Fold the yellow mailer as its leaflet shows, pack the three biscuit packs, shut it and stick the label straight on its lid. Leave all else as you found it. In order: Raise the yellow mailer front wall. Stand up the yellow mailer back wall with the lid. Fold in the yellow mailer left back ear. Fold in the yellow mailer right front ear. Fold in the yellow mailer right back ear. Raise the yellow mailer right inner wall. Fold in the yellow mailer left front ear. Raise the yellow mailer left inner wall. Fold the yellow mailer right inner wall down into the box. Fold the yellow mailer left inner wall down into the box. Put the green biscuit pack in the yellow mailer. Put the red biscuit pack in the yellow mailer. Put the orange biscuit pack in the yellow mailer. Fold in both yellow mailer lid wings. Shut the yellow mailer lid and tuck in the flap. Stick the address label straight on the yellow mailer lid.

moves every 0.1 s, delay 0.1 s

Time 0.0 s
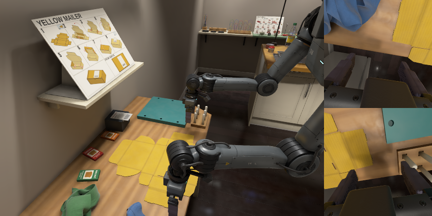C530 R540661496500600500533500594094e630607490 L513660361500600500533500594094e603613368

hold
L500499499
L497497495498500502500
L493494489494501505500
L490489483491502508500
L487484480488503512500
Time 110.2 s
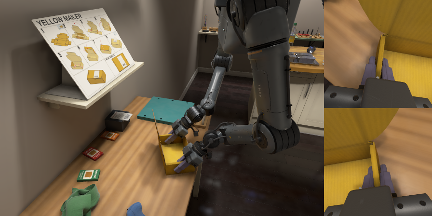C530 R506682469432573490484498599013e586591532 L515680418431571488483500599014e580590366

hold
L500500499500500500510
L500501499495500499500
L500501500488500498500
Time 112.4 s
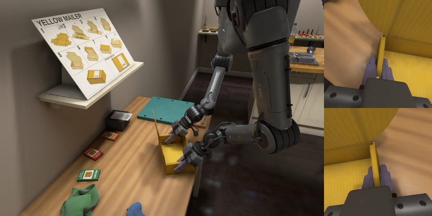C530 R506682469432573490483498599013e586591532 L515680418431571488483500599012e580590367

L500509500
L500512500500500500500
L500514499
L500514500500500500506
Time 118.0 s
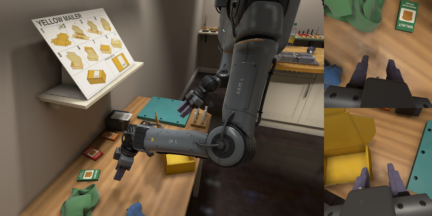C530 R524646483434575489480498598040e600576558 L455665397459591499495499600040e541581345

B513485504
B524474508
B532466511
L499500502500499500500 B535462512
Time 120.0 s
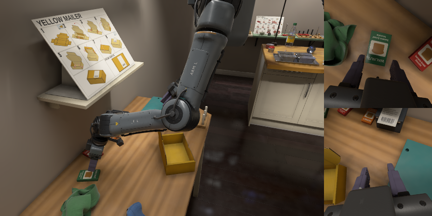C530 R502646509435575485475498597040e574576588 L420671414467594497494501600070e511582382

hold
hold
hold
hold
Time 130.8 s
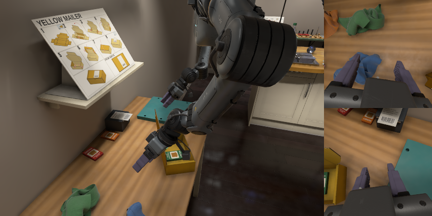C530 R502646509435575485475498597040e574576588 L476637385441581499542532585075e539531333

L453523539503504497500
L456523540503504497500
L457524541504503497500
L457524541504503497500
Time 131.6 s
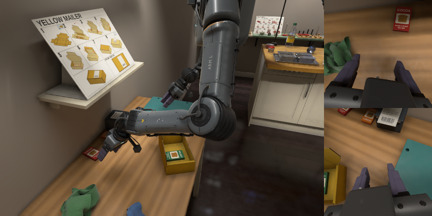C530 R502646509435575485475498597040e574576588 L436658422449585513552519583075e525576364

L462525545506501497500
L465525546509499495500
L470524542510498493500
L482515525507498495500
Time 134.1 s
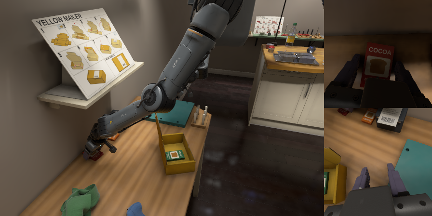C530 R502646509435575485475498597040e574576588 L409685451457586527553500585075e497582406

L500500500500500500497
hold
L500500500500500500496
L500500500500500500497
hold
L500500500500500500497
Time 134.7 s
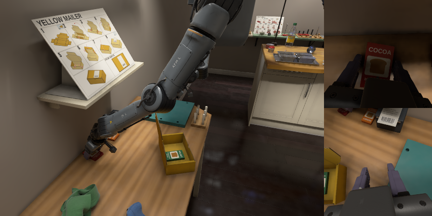C530 R502646509435575485475498597040e573576588 L409685451457586527553500585069e497582406

hold
L500500500500500500497
hold
L500500500500500500497
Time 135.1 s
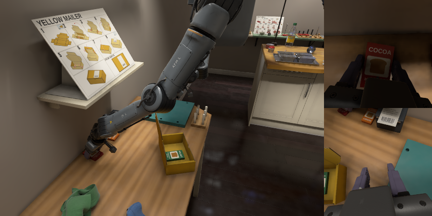C530 R502646509435575485475498597040e573576588 L409685451457586527553500585063e497582406

hold
L500500500500500500497
hold
L500500500500500500497
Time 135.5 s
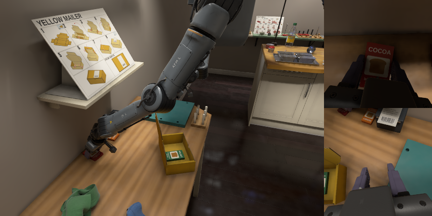C530 R502646509435575485475498597040e573576588 L409685451457586527553500585057e497582406

hold
hold
L500497501
L500491501
L500482500
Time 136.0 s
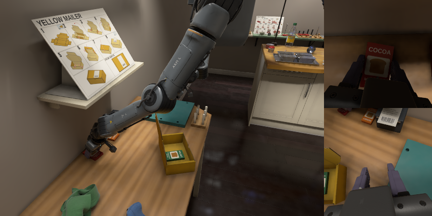C530 R502646509435575485475498597040e573576588 L409683451457586527553500585056e498582404

L500473499e507499477
L500476499
L500489500
L500498501
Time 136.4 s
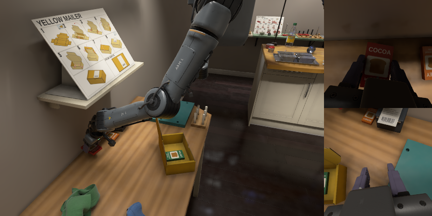C530 R502646509435575485475498597040e573576588 L410674450457586526553500585056e501582397

hold
hold
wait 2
L500500501
hold
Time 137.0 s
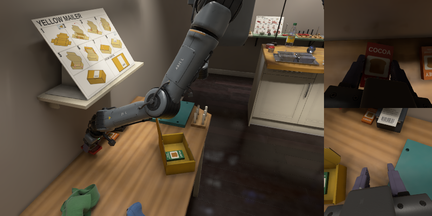C530 R502646509435575485475498597040e573576588 L409674451457586527553500585056e500582397

L500500501
hold
hold
L512484489497494500500
L525469478494488501500
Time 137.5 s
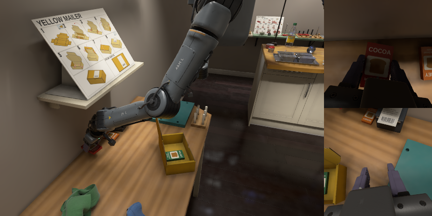C530 R502646509435575485475498597040e573576588 L409674451457586527553500585056e500582398

L537469468494489501500
L541473465496492501500
L543475462497493501500
L545477462497494501500
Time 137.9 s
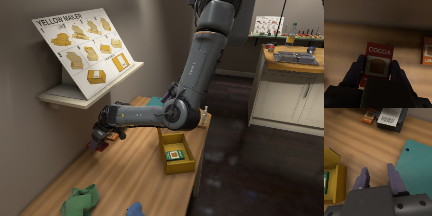C530 R502646509435575485475498597040e573576588 L424661439453587513539508592056e517583380

L545479462498495501500
L545480462498496501500e533473456
L546481462498496501500
L547481462498495501500
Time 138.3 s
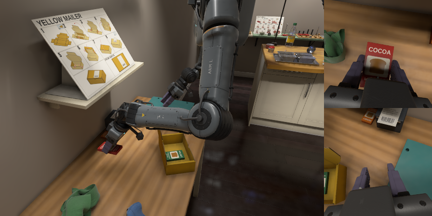C530 R502646509435575485475498597040e573576588 L446650420450586505531512594056e537571356

L547482463498495501500
L547483464498496501500
L548483464498496501500
L549484465498495501500
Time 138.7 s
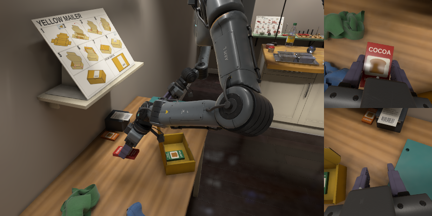C530 R502646509435575485475498597040e573576588 L465643406449586500525515596056e545555343

L549485466498495501500
L550486467499496501500
L552487468499495501500
L553489470498494501500
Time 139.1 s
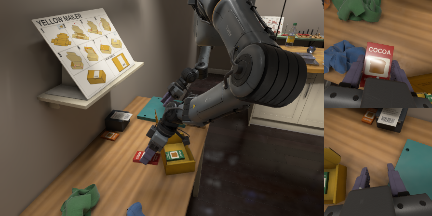C530 R502646509435575485475498597040e573576588 L490635389448585495517517597056e542526332

L555492474498494502500e500490498
L557495479499493502500e511503501
L554504495500491502500e536522506
L550514515501490502500e555539513
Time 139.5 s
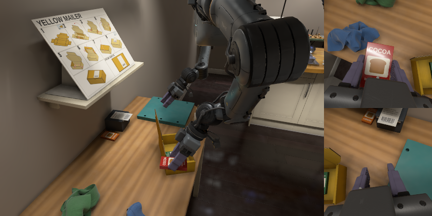C530 R502646509435575485475498597040e573576588 L514632379447584488507518598056e547526332

L533522535502491502500e562550525
L512527549502492501500e561556536
L497529555503493500500e552556544
L490528555503494500500e537553547
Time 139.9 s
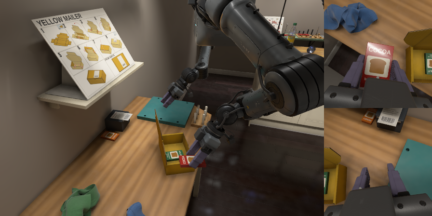C530 R502646509435575485475498597040e573576588 L526640392447583484494515599056e568544341

L486526554503496500500
L484525555504498500500
L483525555504498499500
L482525554505498499500
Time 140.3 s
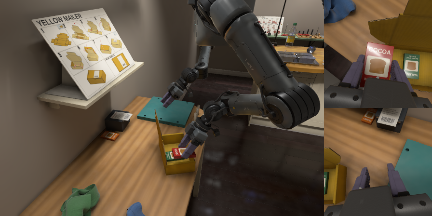C530 R502646509435575485475498597040e574576588 L519654420448584485487510599056e580570369

L485523555506498499500
L490522552507497499500e493525539
L495530534506498499500
L498539511
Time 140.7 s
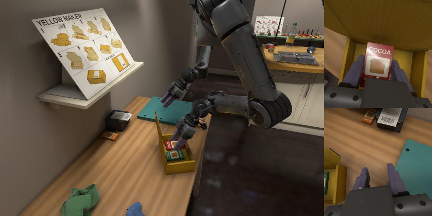C530 R502646509435575485475498597040e574576588 L513665443450586491483501599056e578582386

L501535499
L501524499
L500515499
L500510499
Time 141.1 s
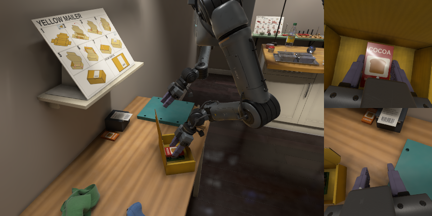C530 R502646509435575485475498597040e573576588 L513678444450586491483500599056e576584389

L500506500
L500502500500500500516
hold
hold
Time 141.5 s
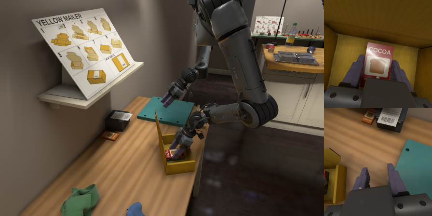C530 R502646509435575485475498597040e573576588 L513681444450586491483500599056e575584390

hold
hold
hold
hold
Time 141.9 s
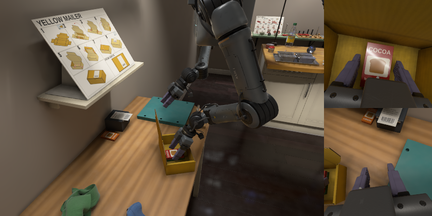C530 R502646509435575485475498597040e573576588 L513680444450586491483500599072e575584390

hold
L501490500
L503478501
L506466501
L508457499500502500500e509489483
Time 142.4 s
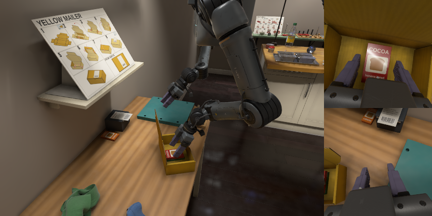C530 R502646509435575485475498597040e573576588 L514674444450586492484500599072e577583388

L505457486503513500500e504476454
L500460472506523500500e499457427
L500463463506524500500e485446419
L502466464506520500500
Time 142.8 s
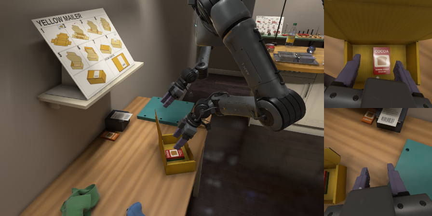C530 R502646508435575485475498597040e573576588 L516653434451586511510494599072e577565361

L502469463505517500500e459437434
L502470460504516501500e451432444
L502472460504516501500e443429454
L500473460505515500500e435429468
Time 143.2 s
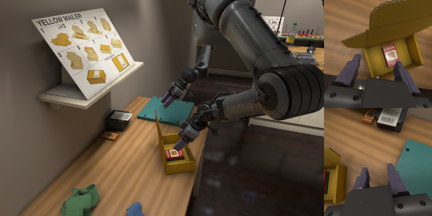C530 R502646509435575485475498597040e573576588 L517640417455585529535487593072e555536335

L499473462505514500500
L496472461504515501500e424436495
L493472457504516501500e430437508
L483474458505516501500
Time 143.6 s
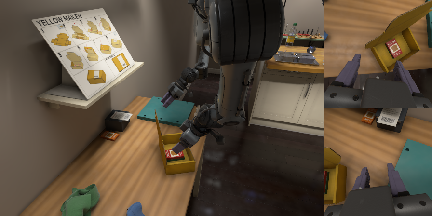C530 R502646509435575485475498597040e573575588 L516627399464582545556481581072e523506332

L469477466505518502500
L457487485504516503497
L451502510503511502500e491495505
L452513528502506502496
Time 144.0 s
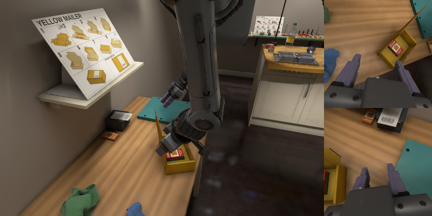C530 R502646509435575485475498597040e573576588 L502621392473578556572478566072e510493338

L457518534e524532486
L465517534499500501500e538545483
L473514527e549551487
L479511520499499501500e556557492
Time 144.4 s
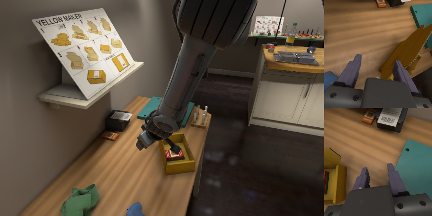C530 R502646509435575485475498597040e573576588 L483629407473577558574479563068e526512332

L482510519499499501500
L482512523499499501500
L477516530499498501500
L472519537499498501500
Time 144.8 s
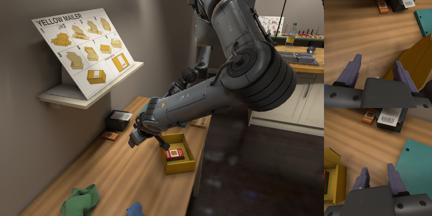C530 R502646509435575485475498597040e573576588 L474635418470577556573481566068e543541336

L469522542498498501500
L468523545498497501500e489563542
L467523546498495501500
L469524546498494501500
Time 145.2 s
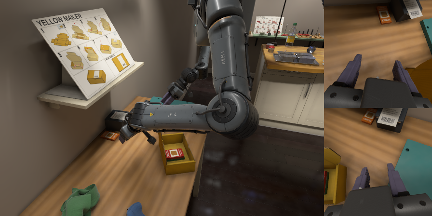C530 R502646509435575485475498597040e574576588 L459645437466578552570484570068e538569354

L469525546497494501500
L470526546497493501500
L470525546497492501500
L471526546497491501500
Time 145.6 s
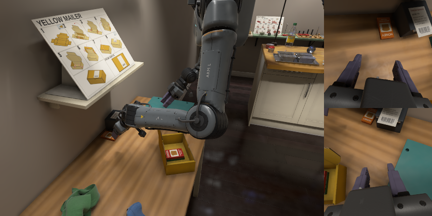C530 R502646509435575485475498597040e574576588 L447655456461579547564487576068e532582370

L472526546496490501500
L473527545495489502500
L477527539494484503500
L484525531493479503500
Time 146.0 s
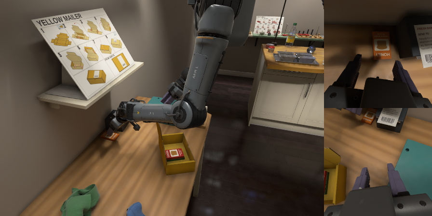C530 R502646509435575485475498597040e574576588 L434667477453581535551493586068e522591395

L493516518494484502500
L498505505497493501500
hold
L500501497
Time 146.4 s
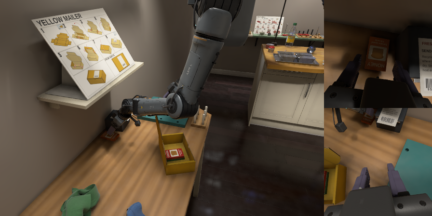C530 R502646509435575485475498597040e573576588 L431672484446582520535500594068e518592412

L500502500
L492511502500501500500
L483523504
L482524506500501500500
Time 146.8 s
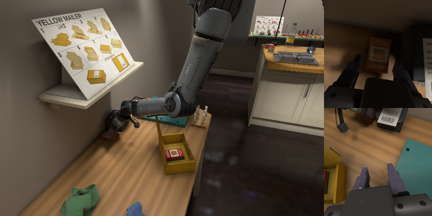C530 R502646509435575485475498597040e573576588 L429676484447582521536500593068e517592414

L488518505
L492513503
L494510502
L497505501
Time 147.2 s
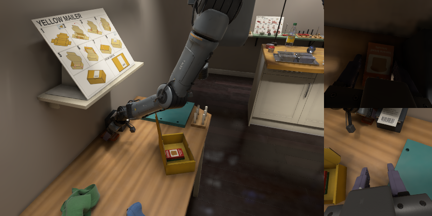C530 R502646509435575485475498597040e573576588 L423684486447582521537500593068e510589424

L499501500
L500501499500500500497
hold
hold
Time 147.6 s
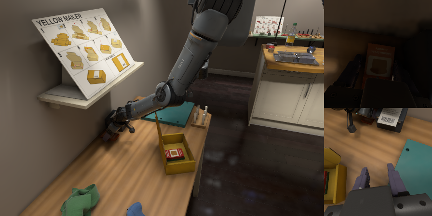C530 R502646509435575485475498597040e573576588 L423684486447582521537500593065e508588426

L500500500500500500497
hold
L500500500500500500497
hold
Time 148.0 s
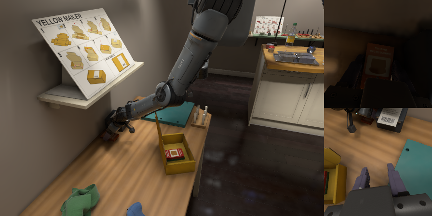C530 R502646509435575485475498597040e573576588 L423685486447582521537500593059e508588426

L500500500500500500497
hold
L500500500500500500497
hold
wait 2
